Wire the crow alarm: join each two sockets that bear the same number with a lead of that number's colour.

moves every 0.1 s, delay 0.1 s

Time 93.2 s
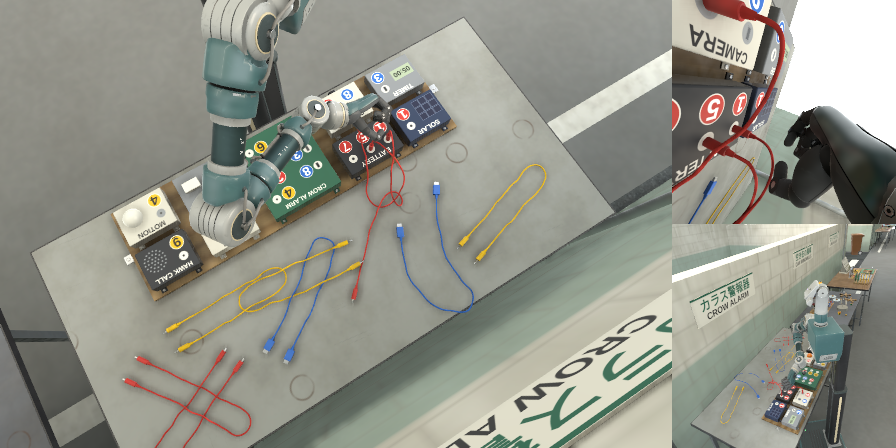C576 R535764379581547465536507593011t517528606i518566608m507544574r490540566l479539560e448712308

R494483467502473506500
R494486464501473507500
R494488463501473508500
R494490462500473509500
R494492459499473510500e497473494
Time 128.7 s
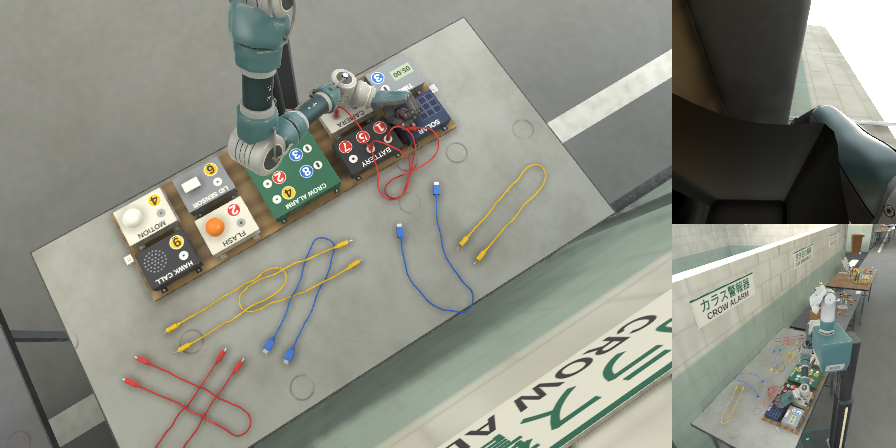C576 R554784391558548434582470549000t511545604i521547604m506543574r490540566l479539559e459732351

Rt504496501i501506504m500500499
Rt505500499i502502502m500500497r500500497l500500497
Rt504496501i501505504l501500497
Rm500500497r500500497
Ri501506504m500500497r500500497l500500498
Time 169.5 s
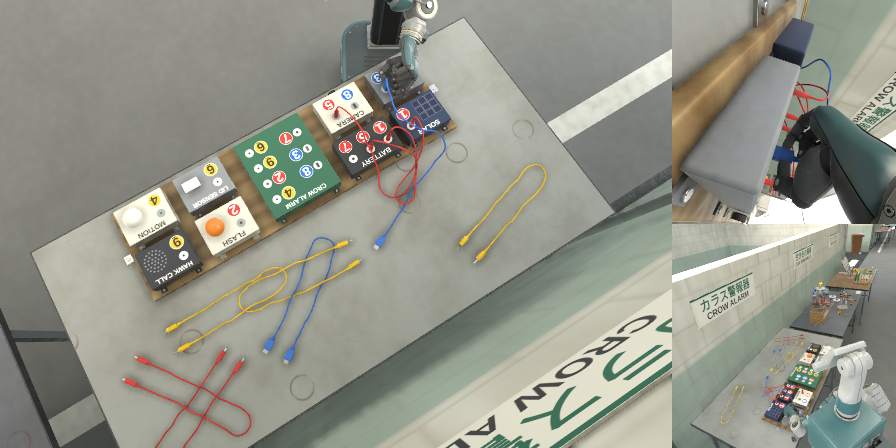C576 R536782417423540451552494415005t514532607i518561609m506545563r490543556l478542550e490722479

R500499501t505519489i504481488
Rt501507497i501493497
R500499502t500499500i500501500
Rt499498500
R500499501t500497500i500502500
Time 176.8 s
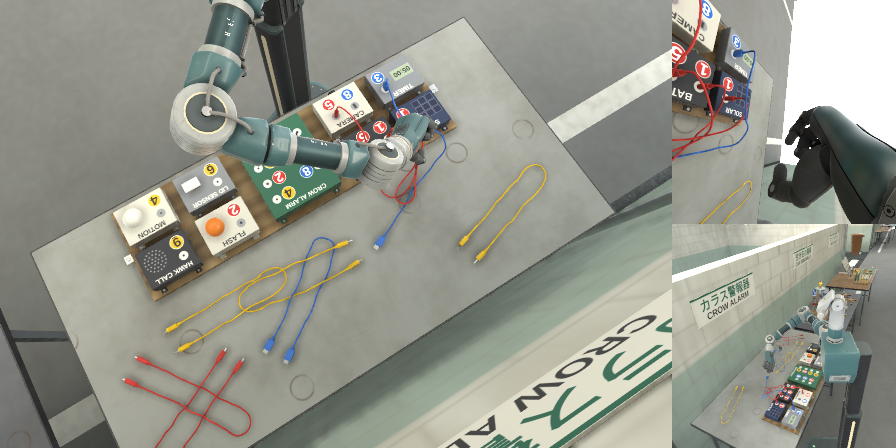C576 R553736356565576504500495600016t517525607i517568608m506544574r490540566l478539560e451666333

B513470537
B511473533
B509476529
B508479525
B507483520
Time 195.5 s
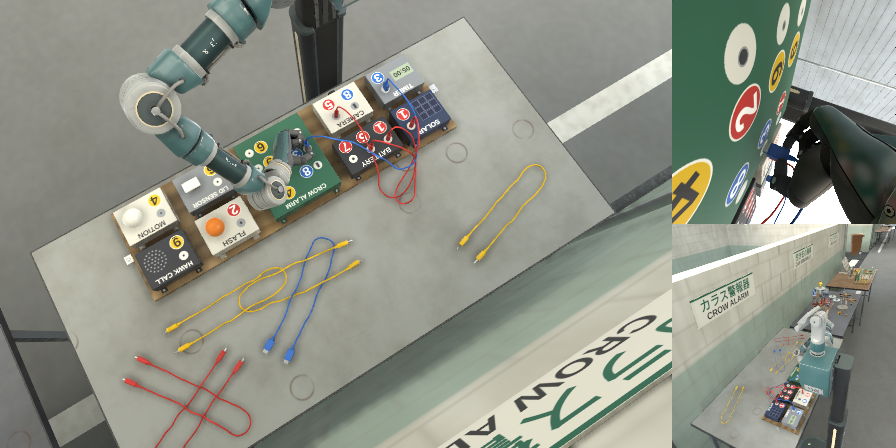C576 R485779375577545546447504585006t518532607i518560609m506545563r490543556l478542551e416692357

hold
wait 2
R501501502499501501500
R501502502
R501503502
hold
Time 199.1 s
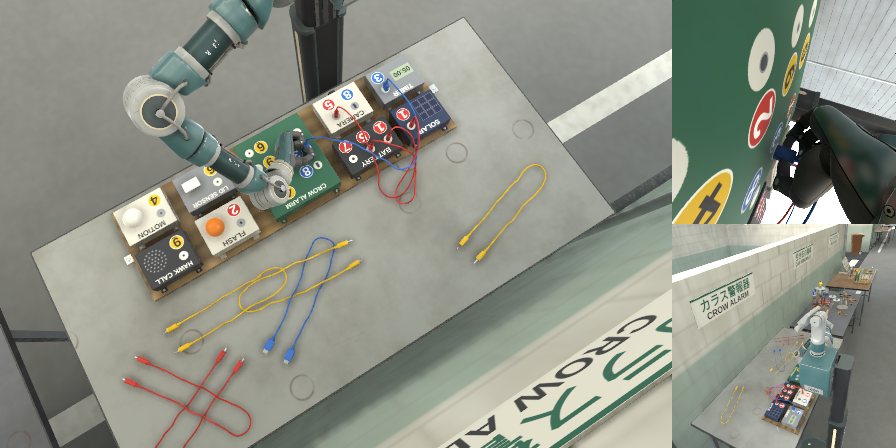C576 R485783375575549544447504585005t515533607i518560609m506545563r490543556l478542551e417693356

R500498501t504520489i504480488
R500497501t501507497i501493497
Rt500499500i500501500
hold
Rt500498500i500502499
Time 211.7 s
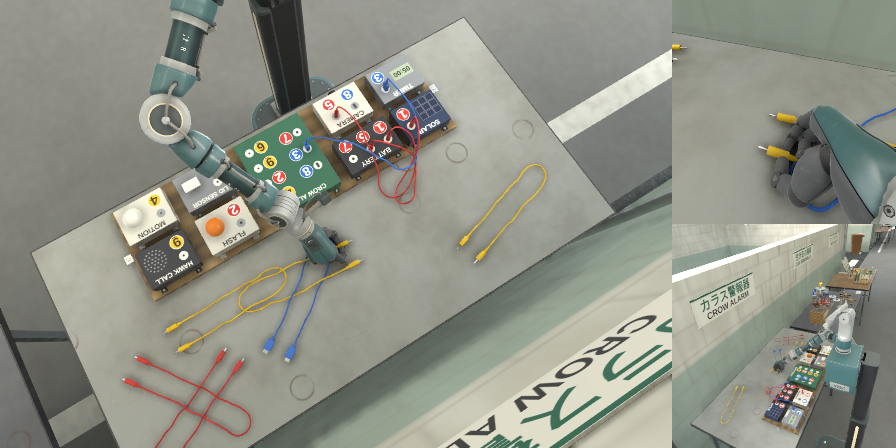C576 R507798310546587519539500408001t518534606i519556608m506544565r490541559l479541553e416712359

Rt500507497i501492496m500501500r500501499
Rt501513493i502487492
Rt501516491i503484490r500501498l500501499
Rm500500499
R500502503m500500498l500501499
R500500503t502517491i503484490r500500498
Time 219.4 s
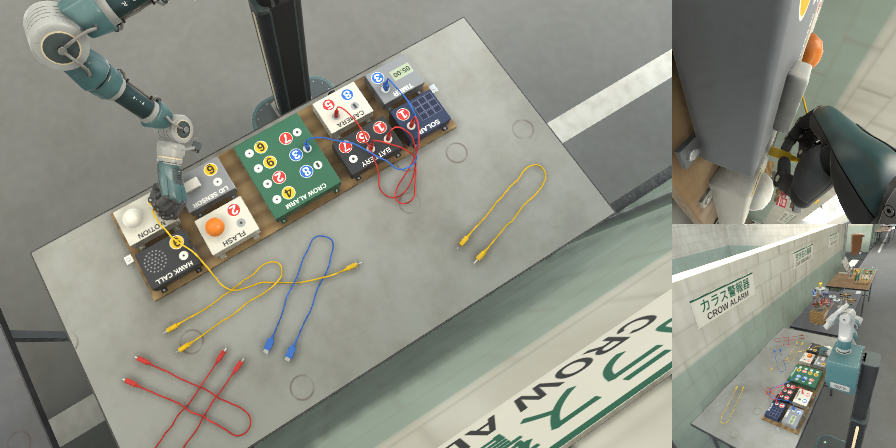C576 R388781326433541439566498425000t516535606i519555609m506545563r490543556l478542551e372685387

R501499501t504519488i504481486
R501498501t501507496i501493496
Rt499500500i500501500
Rt499499500
Rt500498500i500502500
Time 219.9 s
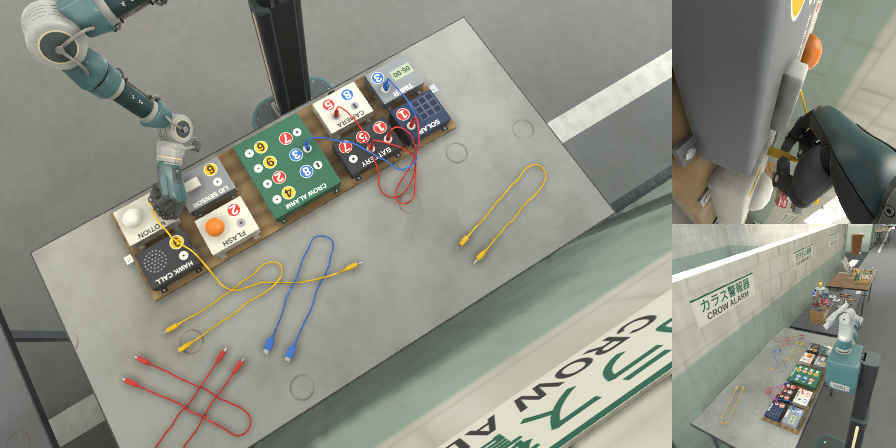C576 R389781326433542439567498425001t516534607i518556609m506545563r490543556l478542551e372684387

Rt500497500i500502500
Rt500494499i499507499m500499502r500499501l500499501
Rt501493500i499508499m500499505r500500503l500500503
Rt501497500i499505499m500500506r500499504l500499504
Rt501502500m500500506r500499503
R502499502t500499500i499504500m500500505r500498506l501497504
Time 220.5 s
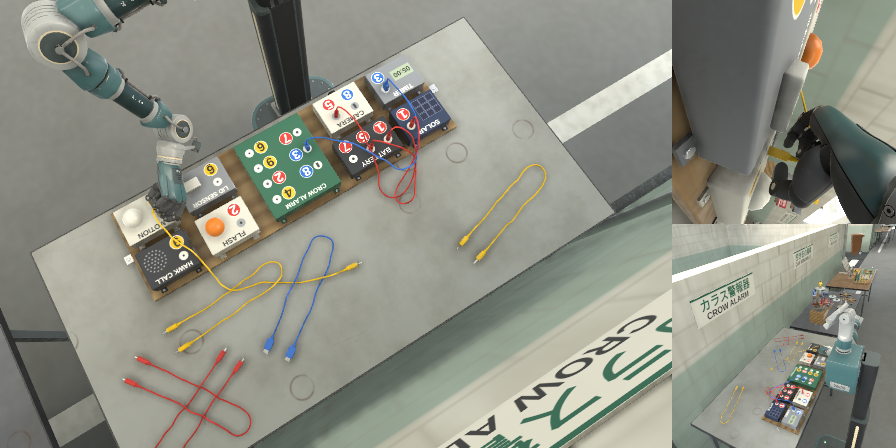C576 R388781326433541439567498425013t517527606i518564608m506544567r490543559l478541554e372684387

R509494509t500497500m500499505l501498503
R516488515501500499500r500499504l501499503
R513479512504499495500i500501500e489481519
R506473505509498491500r500499501l500500501e484469532
R500474501514496486500l500500501e482464542
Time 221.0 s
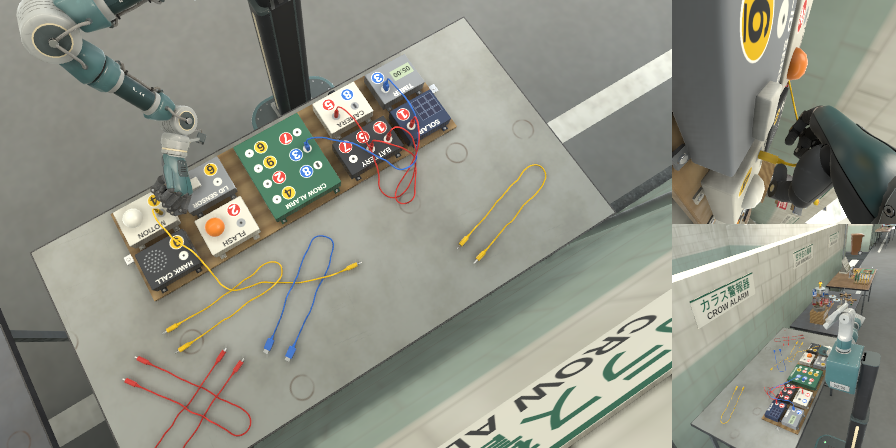C576 R393776330434545440567499426016t517525606i517568608m506544574r490541565l479539558e370681391

R499479500517493482500e486466543
R500480499518491481500e490469540
R500482500518491483500
R501488500512494489500
hold
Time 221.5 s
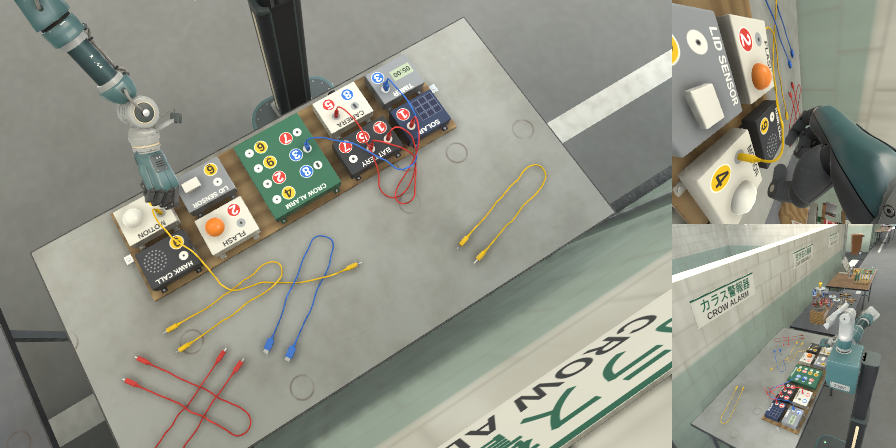C576 R394766331459577452575499434016t517525607i517568608m506544574r490540566l479539559e363664411

hold
hold
hold
hold
B501499502
B502494508
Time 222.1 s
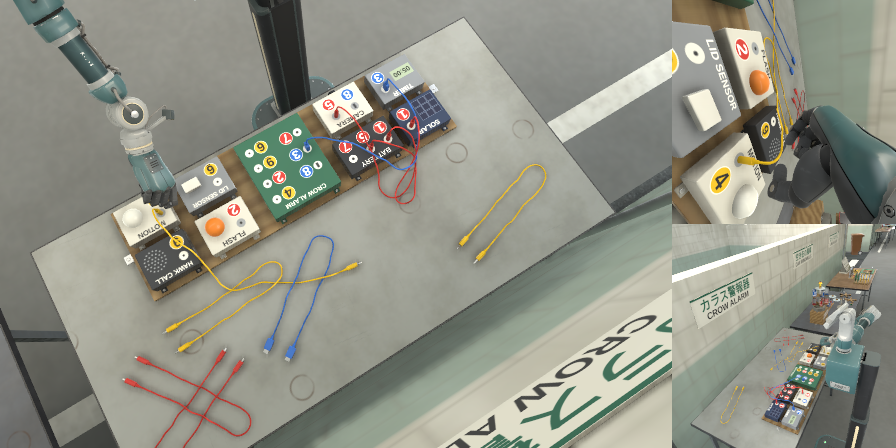C576 R394765331463581454577499436016t517525607i517568608m506544574r490540566l479539559e363662412

B505487517
B508480526
B511474534
B514469542
B516465548
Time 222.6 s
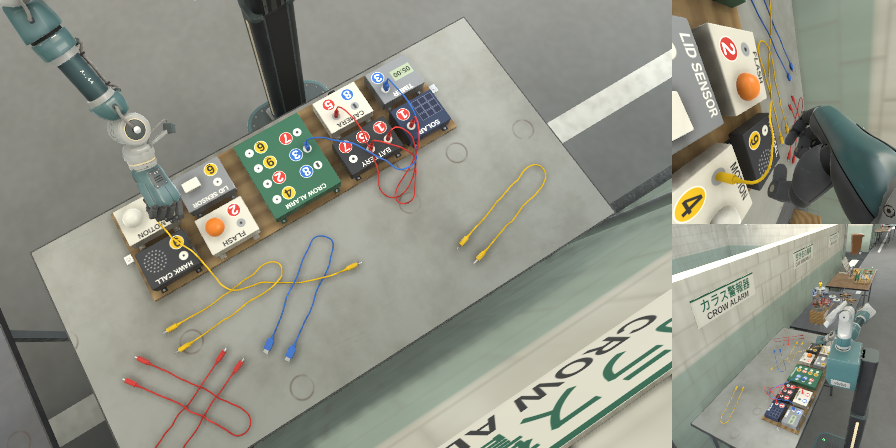C576 R399765319466581452581499441016t517525607i517568608m506544574r490540566l479539559e362663398

B518462553
B519459557
B520457560
B521456561
B521456561
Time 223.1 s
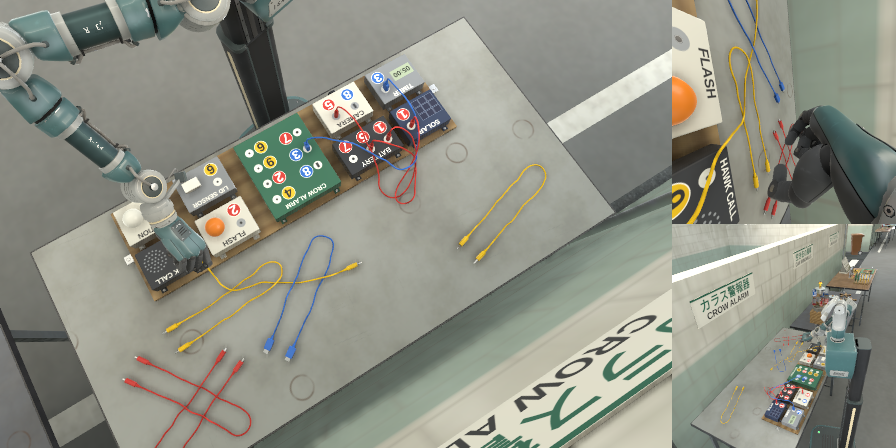C576 R419765288476581446591499459016t517525607i517568608m506544574r490540566l479539559e367662358

B520457559
B519459557
B518462552
B516466547
B513471540
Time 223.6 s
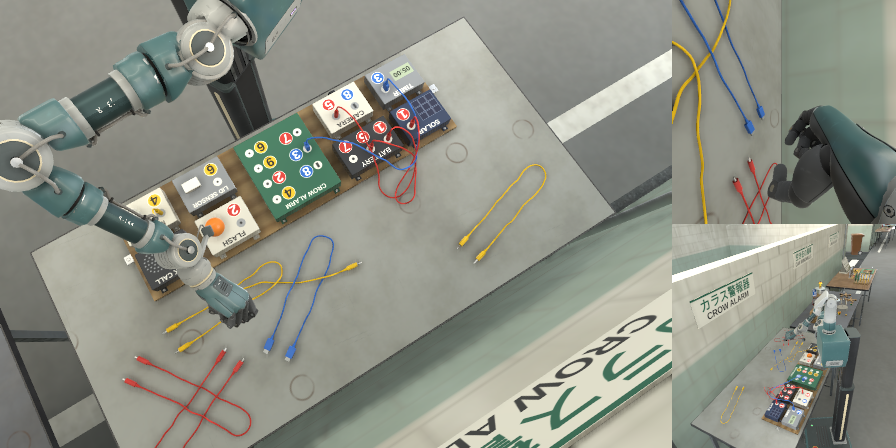C576 R447765259488581442598499479016t517525607i517568608m506544574r490540566l479539559e381662316

B510476533
B508482525
B505488517
hold
hold
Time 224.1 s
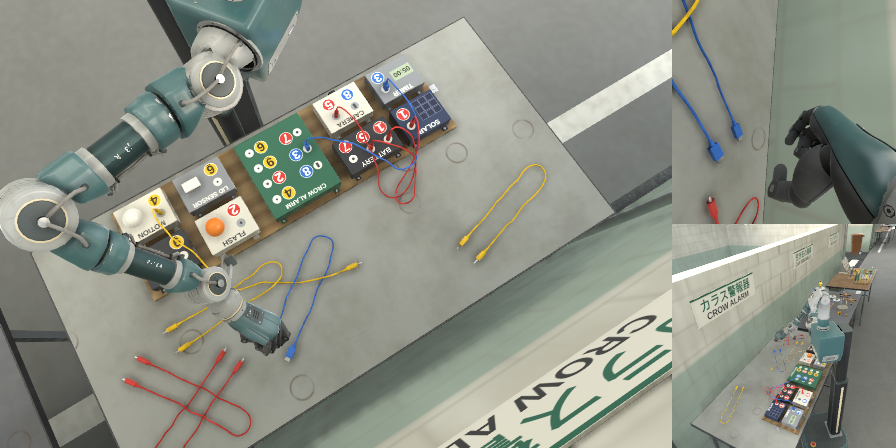C576 R464765247495581441600499491016t517525607i517568608m506544574r490540566l479539559e392662296

hold
hold
hold
hold
hold
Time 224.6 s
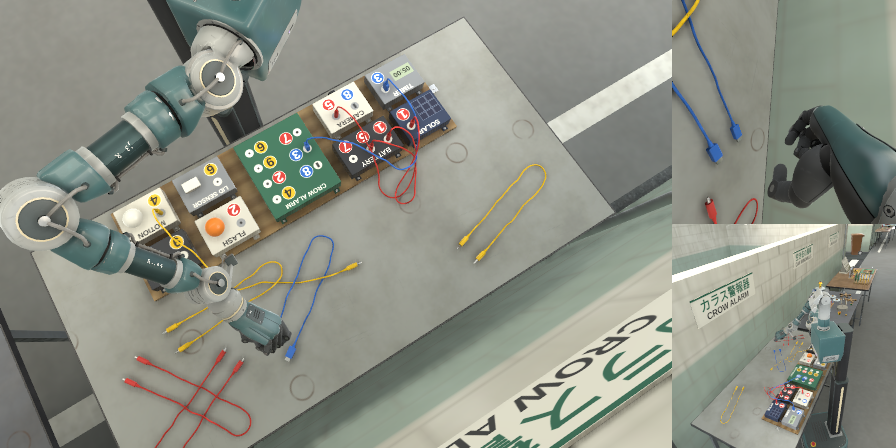C576 R464765247495581441600499491016t517525607i517568608m506544574r490540566l479539559e392662296

hold
hold
hold
R501492500510494500500
R501485499520488499500
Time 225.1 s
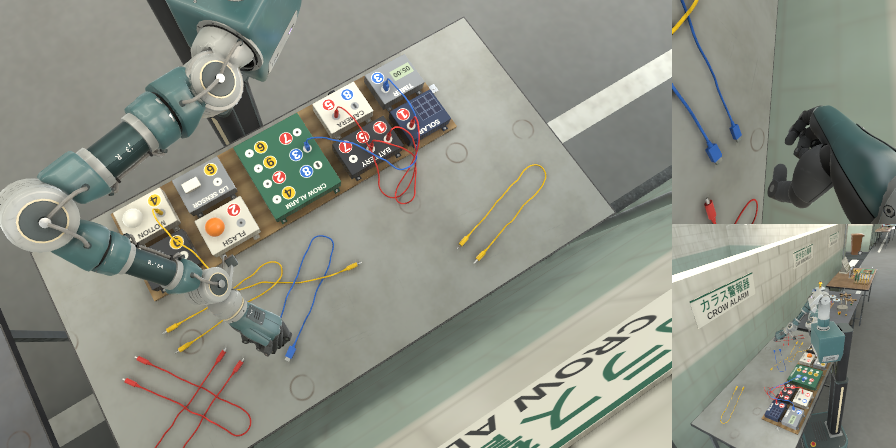C576 R464765247496582443600499492016t517525607i517568608m506544574r490540566l479539559e392662296

R500480499524484500500
R501481499523482501500
R503488498521481503500
R505497498520480504500
R504506499519478506500
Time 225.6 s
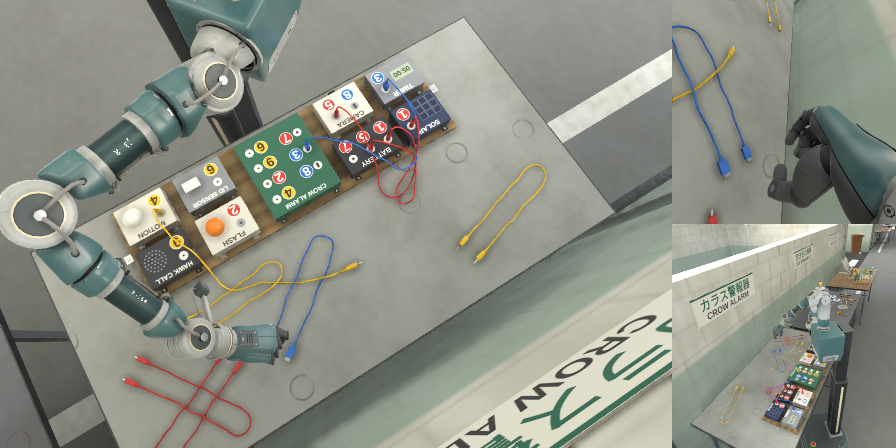C576 R465758247505598479597500523016t517525607i517568608m506544574r490540566l479539559e394658295

R503513500517477506500
R502517502515476507500
R502517502513476508500
R501516502511475509500
R501515503510474509500
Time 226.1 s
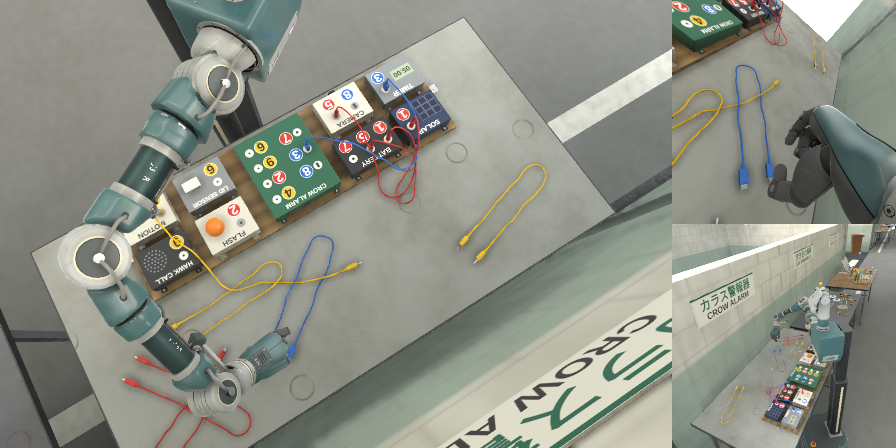C576 R466766247495600508578499562016t517525607i517568608m506544574r490540566l479539559e409674283

R501514503508474509500
R501514502506474509500
R500514502505473509500
R500513503504472509500
R500513503502472508500e535518497
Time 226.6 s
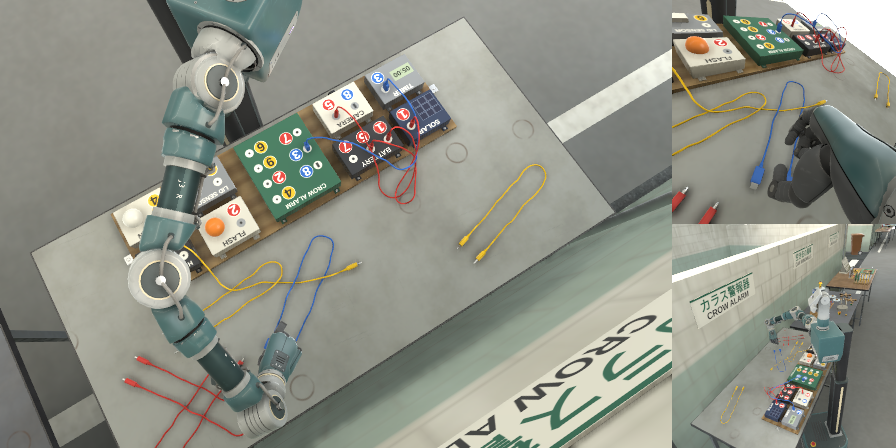C576 R466774248474596512540499592016t517525607i517568608m506544574r490540566l479539559e427692277

R499512503501472507500
R499511502501472507500
R499512503500472507500
R499512503499472506500
R499511503499472505500
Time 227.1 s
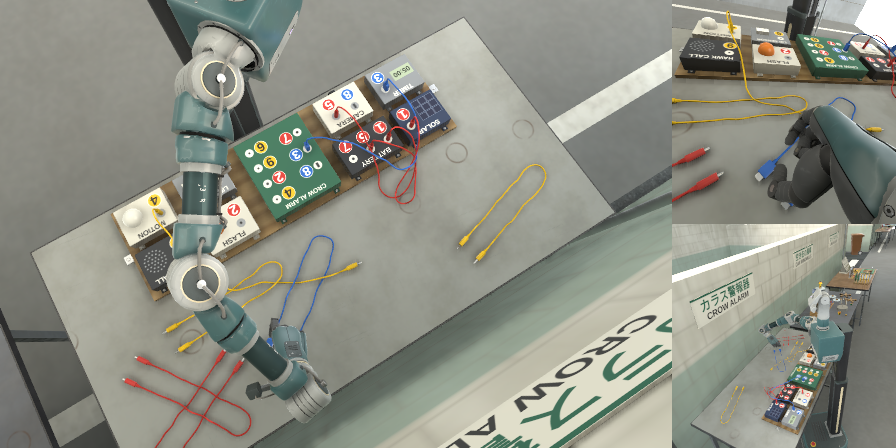C576 R465781247459591496489500599016t517525607i517568608m506544574r490540566l479539559e441699277

R498511502499472504500
R498511502499472503500
R498511502498472503500
R498510502498471503500
R498510502498471502500
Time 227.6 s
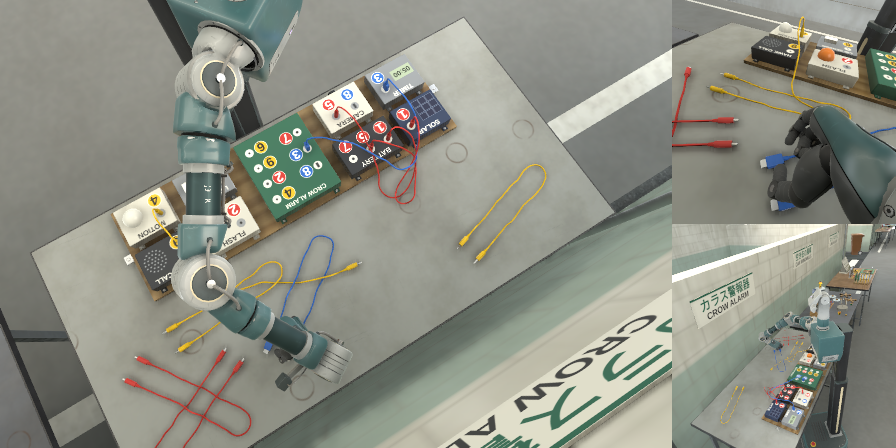C576 R464787247462588472440500580016t517525607i517568608m506544574r490540566l479539559e443701277

R498510502499473501500
R498512502499479501500
R499512501499486501500
R500508501500493500500
hold
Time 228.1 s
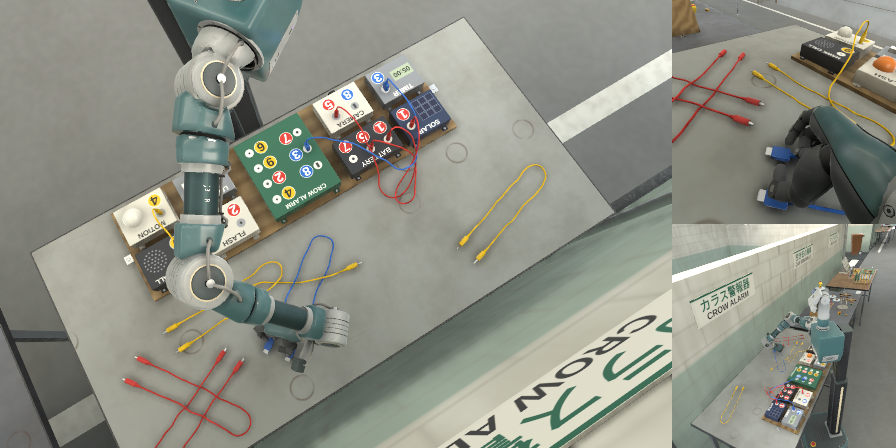C576 R464793246474587457414500552016t517525607i517568608m506544574r490540566l479539559e442701277

hold
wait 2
R499499502499499500500
R497499503499497500500
R495499504500495500500
R494499504500493500500
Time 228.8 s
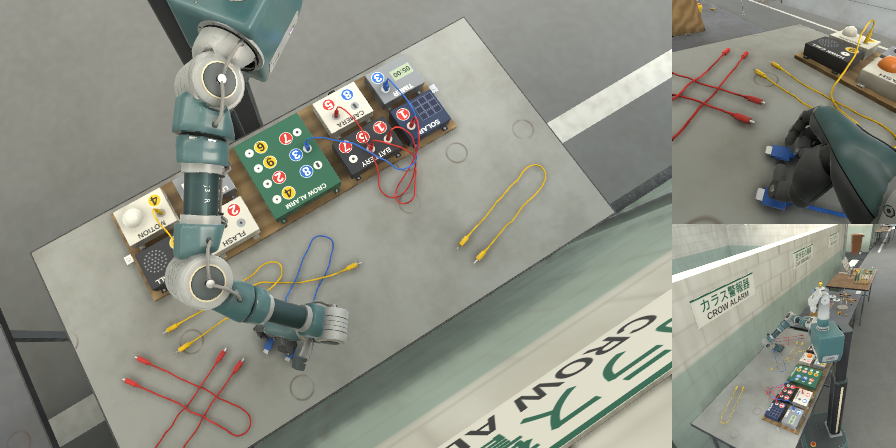C576 R464793247475587456413500549016t517525607i517568608m506544574r490540566l479539559e441701277

R494500505500493500500
R494500505500493500500
R496501503499495500500
R498503502
R500504502
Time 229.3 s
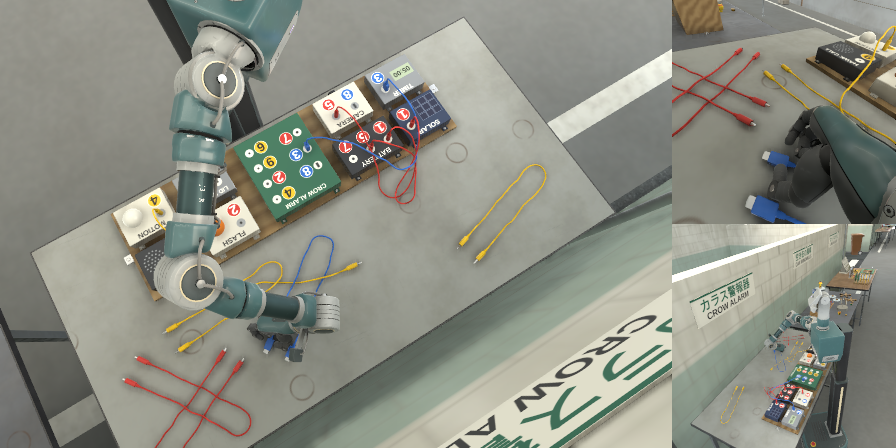C576 R461794248481586453408500539016t517525607i517568608m506544574r490540566l479539559e437699277

R500504501
R499504501
R499504501
R500504502
R500504502
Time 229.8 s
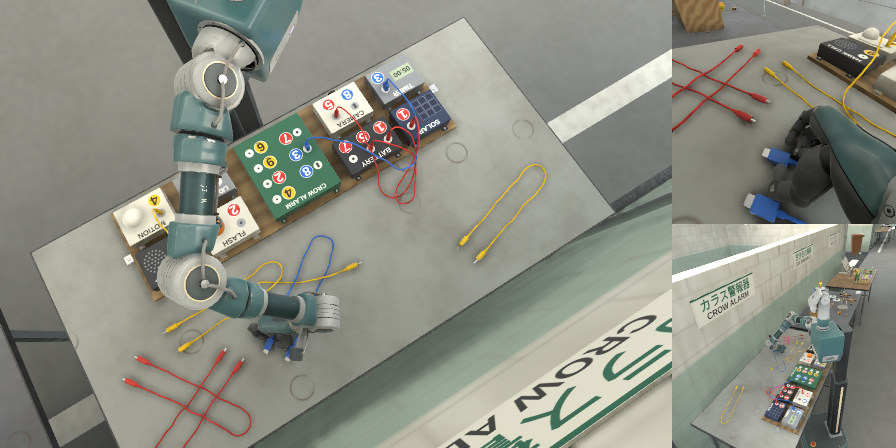C576 R461796248481586453408500539016t517525607i517568608m506544574r490540566l479539559e439701277

R500504501
R499504501
R499504501
R499504501
R499499501
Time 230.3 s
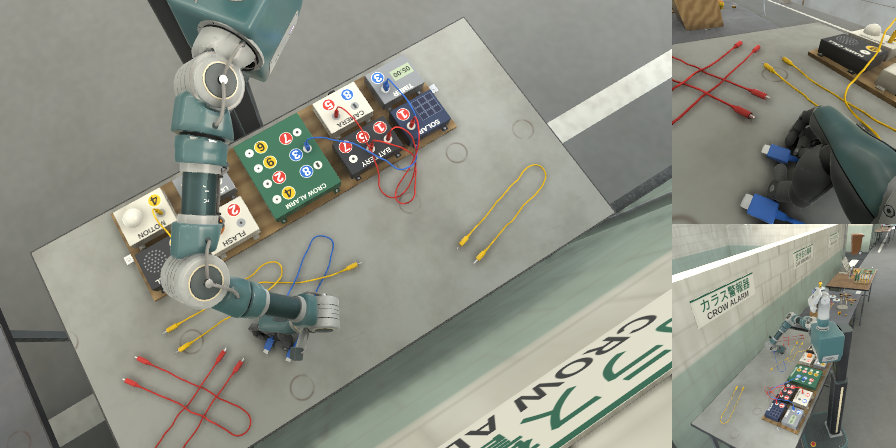C576 R461799248481586453408500539016t517525606i517568608m506544574r490540566l479539559e440702277

hold
R500499501
hold
hold
hold
R500500501t500501500
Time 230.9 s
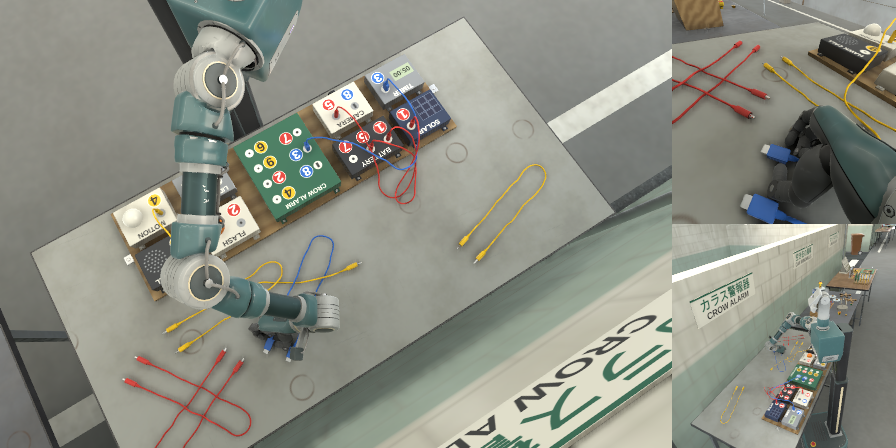C576 R462799248481586453408500539016t517525606i517568608m506544574r490540566l479539559e440702277

R499501501t500503500i500497500
Rt500505500i500495500
hold
Ri501495500
Rt500502500i501495500
Rt500502500i501495500
Rt499502500i500495500
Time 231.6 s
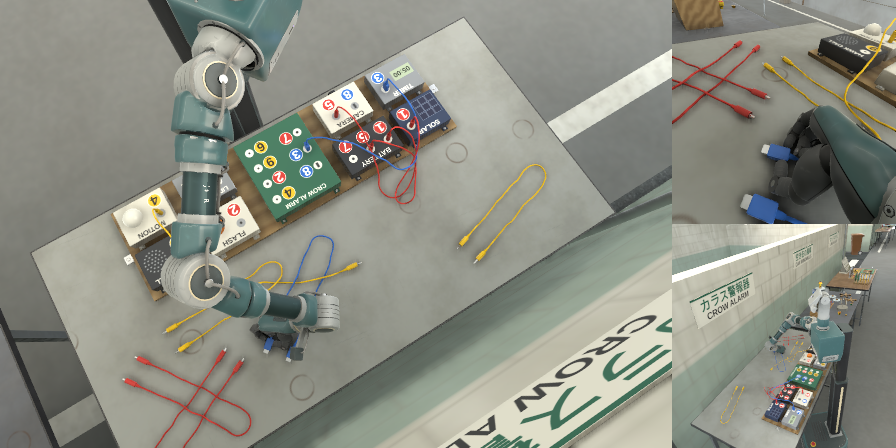C576 R462799248481586453408500539008t518530606i518562608m506544574r490540566l479539559e440702278

Rt500502499i500497499
Rt500509496i501491495m500500498r500501498l500501498
Rt501515493i503486492m500500497r500500497
Rt501516492i503485491m500500497l501500497
Rt501517491i503483490m500500497r500500497l501500498
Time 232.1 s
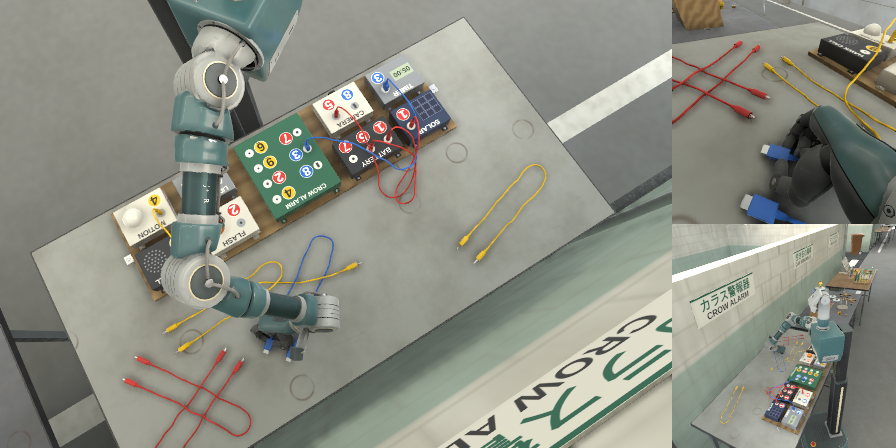C576 R461799248481586453408500539005t518532606i519560608m507544572r490540564l479540558e440702278

Rm500500497r500500497l501500498
R499498501m500500497l500500498
R499494501m500500497r500500497l500500498
R499486502t502514492i502484490m500500497l500500498
R500478503501500499500t501510495i501488493m500500497r500501497l500501498
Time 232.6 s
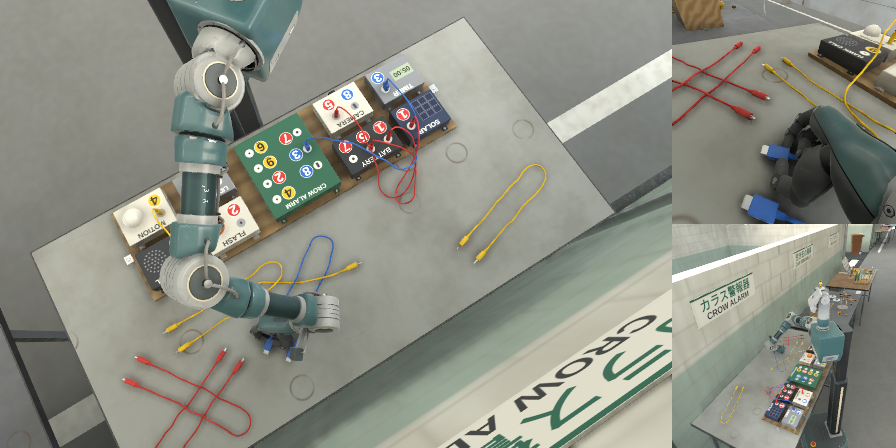C576 R461797248481586453408500539005t518532606i520561609m507544567r491540560l479540554e439702277

R502469507508501496500t501507497i501490495m500500497l500501498
R502461512516501493500m500500497l500501498
R504458520521501491500t500508496m500501498r499501499
R506460527524502489500t500510495i502488494r499501499l500501499
R508465533525503489500t501512494i503487492
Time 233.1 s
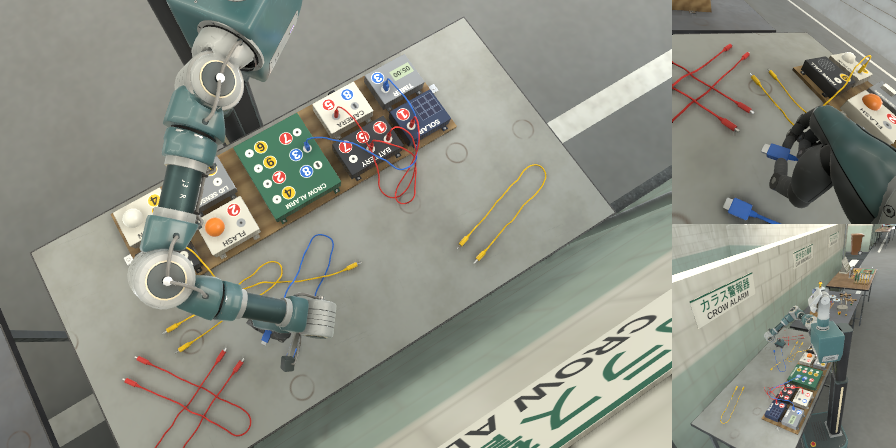C576 R463779255490597476408500540006t519532607i518560608m507544563r490541557l479541552e429691277

R510469537524503489500t501513493i503485491r500501499
R511473541523503489500t501515492i503484490r500502499
R511477543521504489500t501516491i501483489
R511481545520504490500
R511483547520505490500
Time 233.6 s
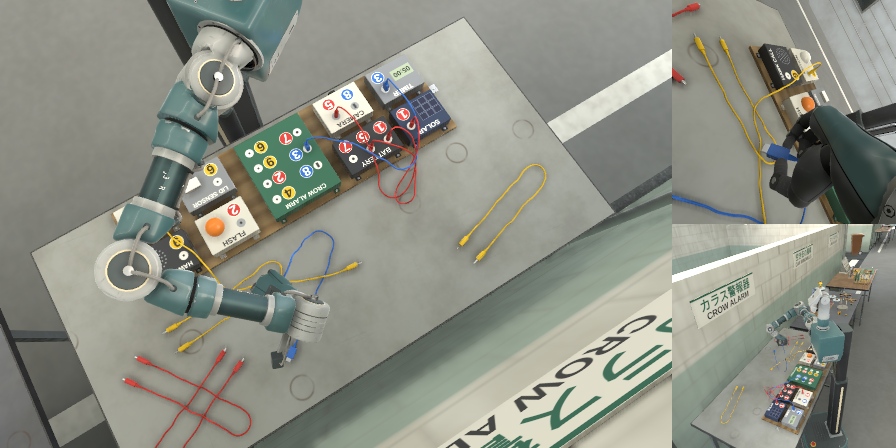C576 R469764277509598517411501545006t519532607i518560608m507545563r490543556l478542551e419683279

R512486548519505490500
R512489548518506490500
R512491549517506490500
R512493550515507490500
R512495550514507490500
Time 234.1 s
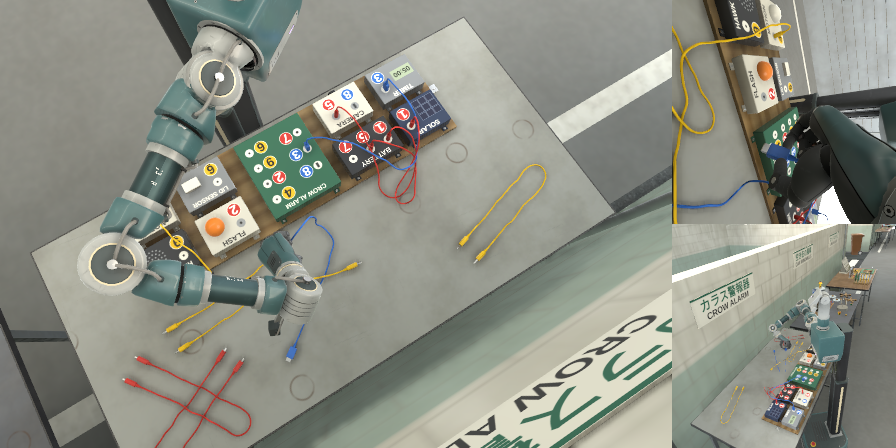C576 R476757303529584545415500553006t519532607i518560608m507545563r490543556l478542551e414679280

R512497551513508491500
R513500551512508491500
R513502551511509491500
R512505552510509492500
R512508552508509492500
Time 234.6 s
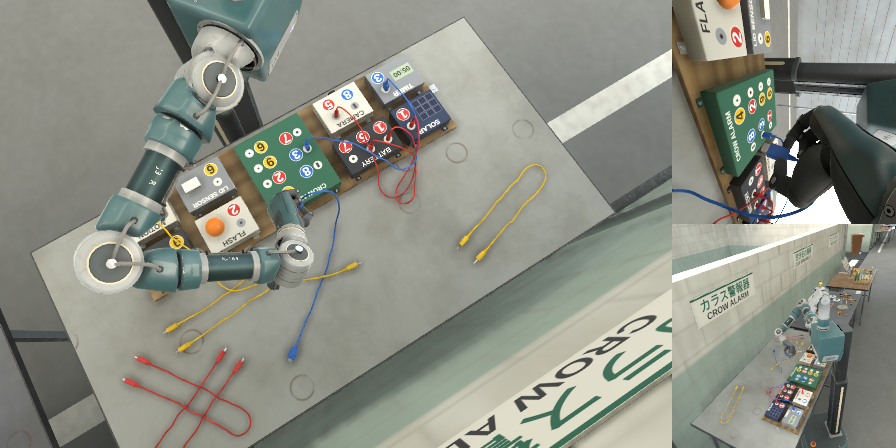C576 R483755330549567556424500565006t519532607i518560608m507545563r490543556l478542551e412678281

R512512551507510493500
R512516550506511494500
R512521548505511495500
R510526544504511495500
R507530535503510496500e520524495
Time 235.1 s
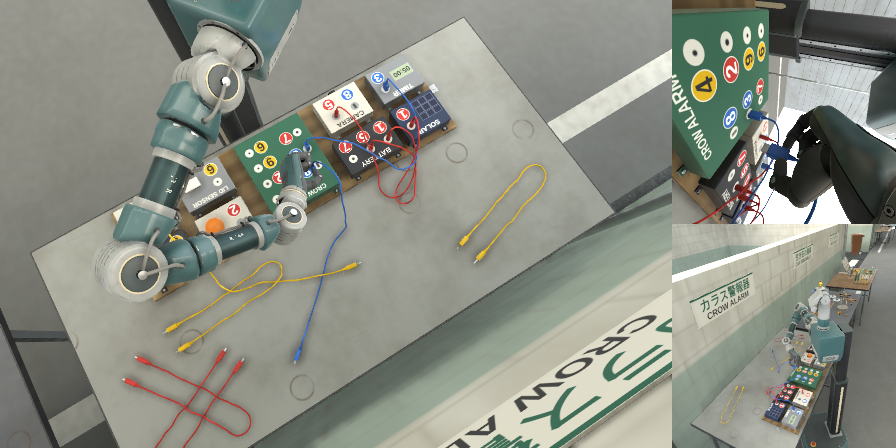C576 R490763356566554553438500578006t519532607i518560608m507545563r490543556l478542551e418686279

R504531525502509497500e518524498
R503527514500506499500
R500521508500503500500
R500512503t500515492i504484490
Rt499510495i503488493m500500499l500500499
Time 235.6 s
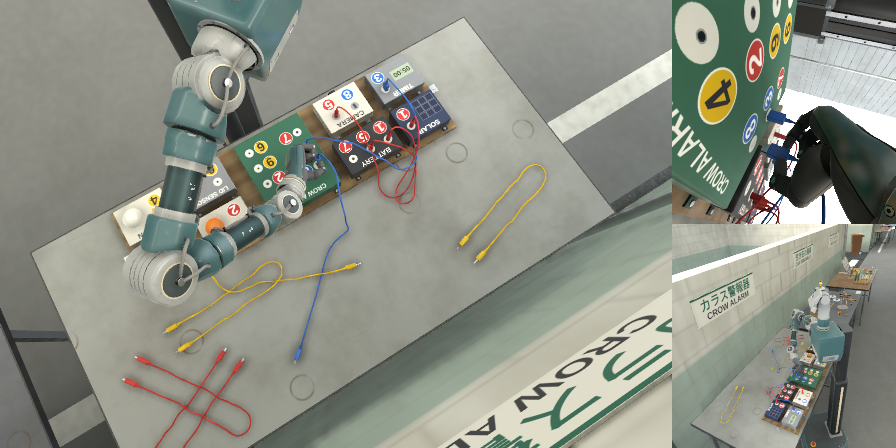C576 R492776365574550546447500585006t519532607i518560608m507545563r490543556l478542551e426697278

Rt499507496i502491495
hold
hold
hold
hold
